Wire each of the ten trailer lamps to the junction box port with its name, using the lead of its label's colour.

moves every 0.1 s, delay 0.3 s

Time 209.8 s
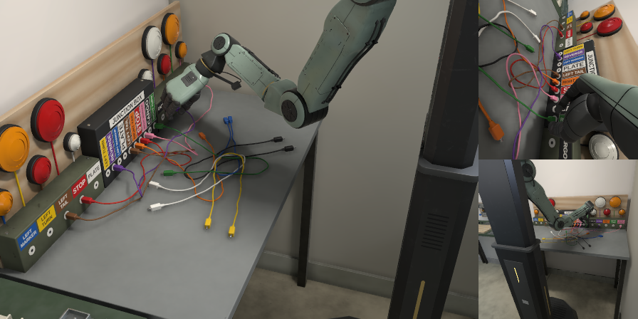C531 R449690627466586538426500433010t519536648i521577650m508552590r487548579e540651562

R502499499496516498500
R502499499496516498500
R502499499496516498500
R503500499496516498500
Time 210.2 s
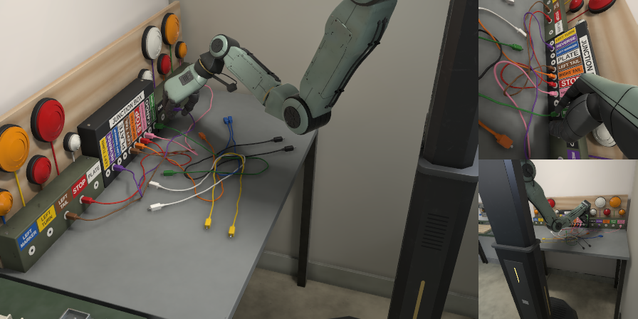C531 R451690627479589540412500453010t519536648i521577650m508553590r487548579e541653558

R503499499496516499500
R503499499496516499500
R502499500495516499500
R502499500495516500500
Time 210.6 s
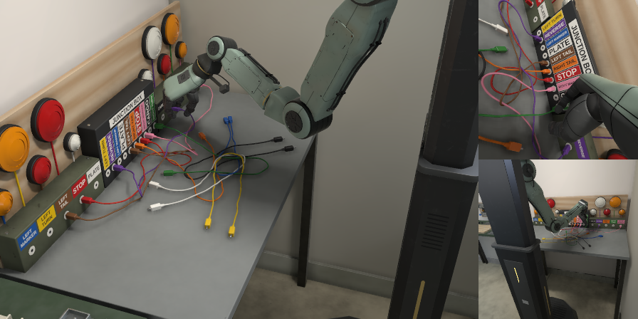C531 R452689626491592537403500476010t519536648i521577650m508553590r487548579e541654555

R503500500496516500500
R504500499496515500500
R503499499495515501500
R503499500495516501500
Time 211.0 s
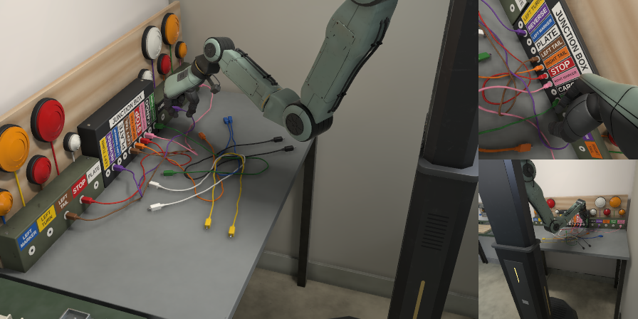C531 R454689626500595531400500501010t519536648i521577650m508553590r487548579e541655553

R503500500496516501500
R504500500496516501500
R504500500496516501500
R503499500496516502500
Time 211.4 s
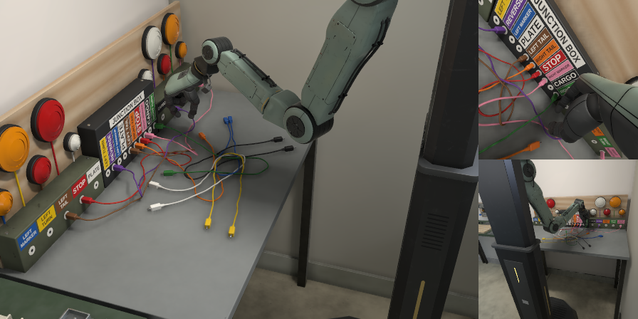C531 R455689625506597523403500525010t519535648i521577650m508553590r487548579e541656551

R504499500496516502500
R504500500496516502500
R504501499496516503500
R504500499496516503500
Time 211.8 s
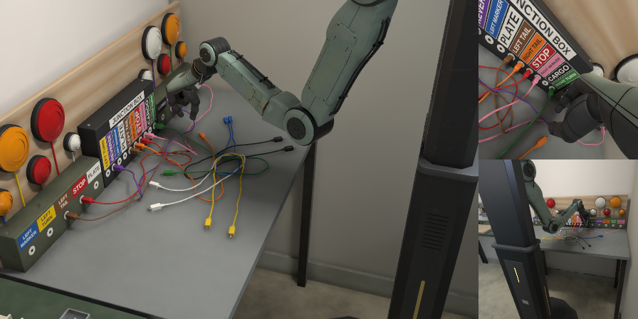C531 R457689625508598515412500548010t519536648i521577650m508553590r487548579e541656550

R505500500497516503500
R505500500497516503500
R504500499497515503500
R504499499497516504500
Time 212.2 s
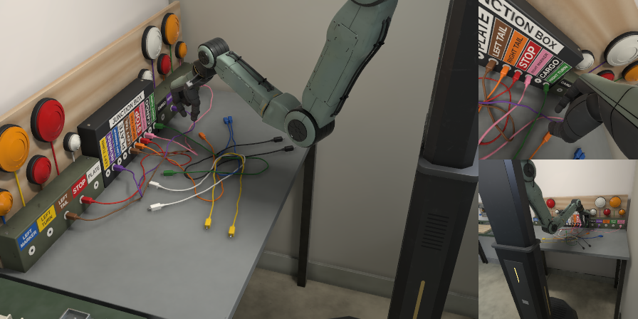C531 R459689625506600507427500568010t519535648i521577650m508553590r487548579e542656548

R505500500497516504500
R505500500498516504500
R505500499498516504500
R505500498498516504500
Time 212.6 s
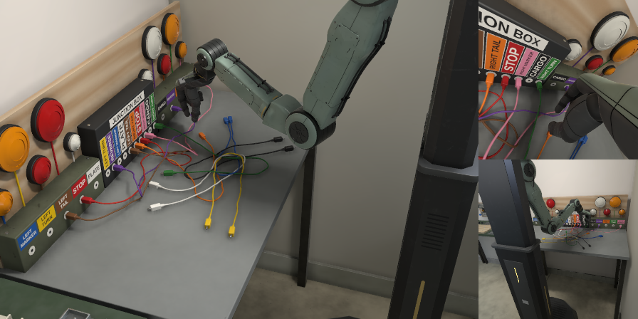C531 R461689624502600501445500584010t519536648i521577650m508553590r487548579e543657547

R504500499499516504500
R504500499499516504500
R505501499499515504500
R505501499499515505500
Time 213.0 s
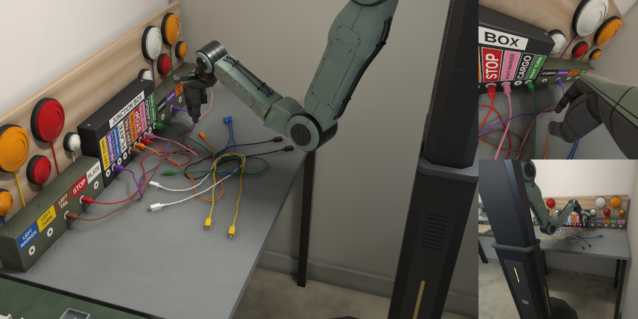C531 R462689624495600499468500595010t519536648i521577650m508553590r487548579e543657545

R505502499499516505500
R505503498500516504500
R505504498500516504500
R504504498500516505500
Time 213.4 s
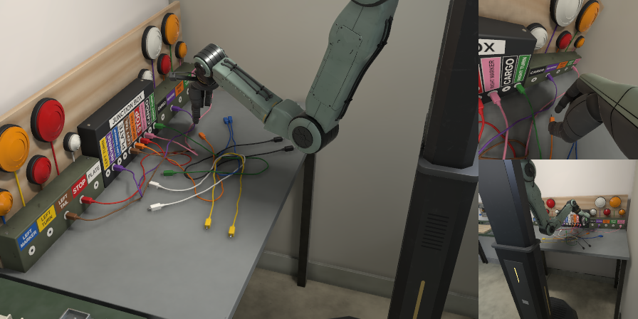C531 R464689623487599499491499600010t519536648i521577650m508553590r487548579e544658543

R505504498501516505500
R505504498501516504500
R504503498501516504500
R504503498502516504500
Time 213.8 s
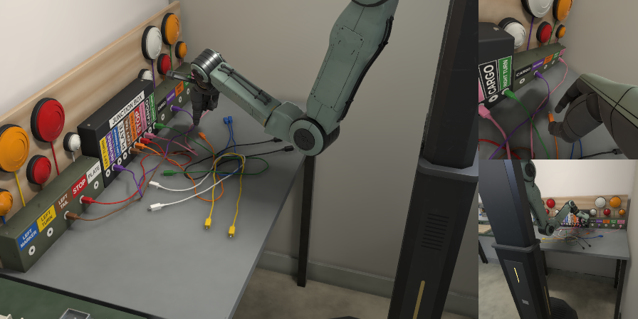C531 R466691622480598503516500599010t519536648i521577650m508553590r487548579e544658542

R504504498502516504500
R504504498502516504500
R504503498502516504500
R504504497503515504500
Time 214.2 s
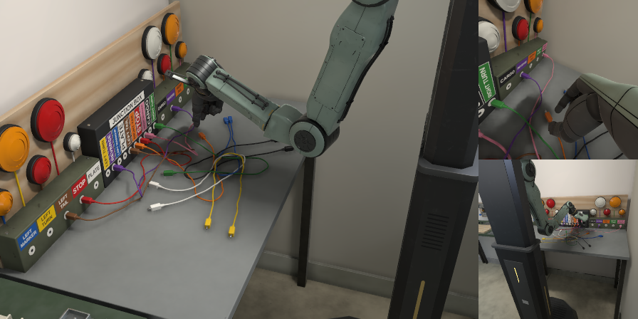C531 R468692622475596512540499592010t519536648i521577650m508553590r487548579e544658540

R504504497503515504500
R504504498503516504500
R504504498503516503500
R504504498503516503500
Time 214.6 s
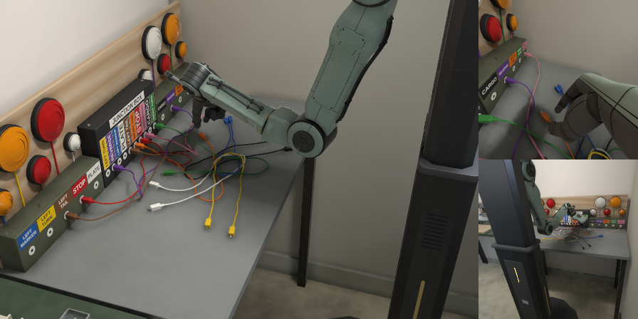C531 R469694621473594522561499579010t519536648i521577650m508553590r487548579e543658540

R503503498504516503500
R503503497503514502500
R502503498502512502500
R501502499502509501500
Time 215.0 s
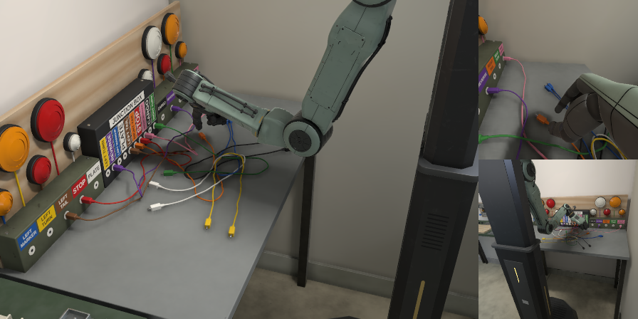C531 R471695621474591533578500562010t519536648i521577650m508553590r487548579e540657540

R501501499501505501500
R501501500501502500500
R501500500500501500500
hold
